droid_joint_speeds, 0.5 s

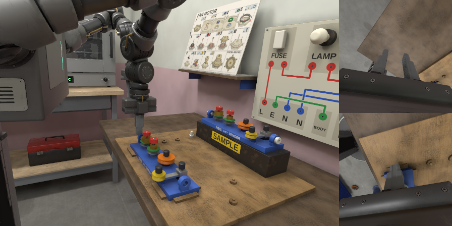R joints 116 -7 -121 118 -48 8 -69, 378 1 60, 0 1 -100, 99 17 0, 0. L joints 126 42 -124 137 -66 12 -141, 390 284 134, 0 0 -100, 63 -77 0, 33. Torso joints 718. Camera 271 -692 316, 29 92 -26, 96 -29 5

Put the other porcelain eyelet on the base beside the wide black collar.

[0.14, 0.10, 0.06, 0.03, -0.07, -0.25, 0.61, 0.75, 0.00, 0.00, 0.00, 0.00, 0.00, 0.01, -0.01, 0.70, -0.002]
